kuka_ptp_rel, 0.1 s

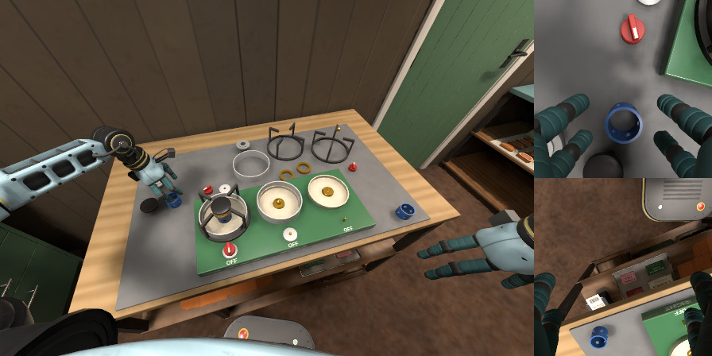R joints 94 107 -84 144 -83 97 127, 274 -347 220, -1 0 -100, 0 100 0, 112, tips 19 -66 131, 19 66 131, -19 66 131, -19 -66 131. L joints 58 75 -69 97 -90 68 -125, 480 366 91, 14 -21 -97, -81 -59 1, 57, tips 19 37 131, 19 -37 131, -19 -36 131, -19 37 131. Torso joints 735. Base. Camera 128 9 610, 63 7 -77, 11 -99 0

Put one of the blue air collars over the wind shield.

L: PTP_REL {A1 -0.05, A2 -0.03, A3 -0.02, A4 -0.07, A5 -0.01, A6 -0.07, A7 -0.04}
L: GRIP(57.8)
